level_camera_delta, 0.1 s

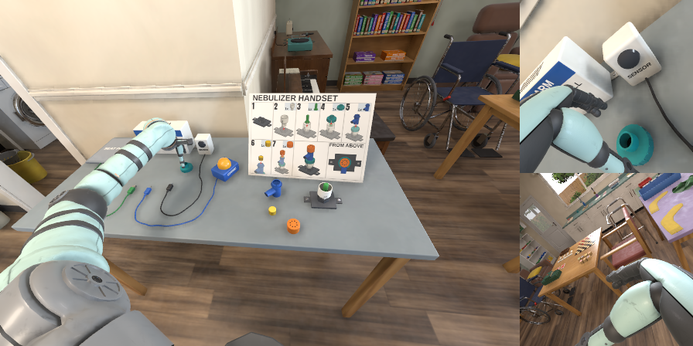R 498 124 4, 23 23 95, 92 27 -29, 81, tips 13 -10 103, 18 89 104, 3 90 105. L -340 477 625, 0 100 0, 27 0 -96, 81, tips 13 9 104, 18 -88 105, 3 -88 105. Base. Head 30 36. Camera 534, -4 68 73, 100 6 0

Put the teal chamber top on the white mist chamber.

R500500500500500500500 L500504500t500497501i499504501m500502500 B500500500
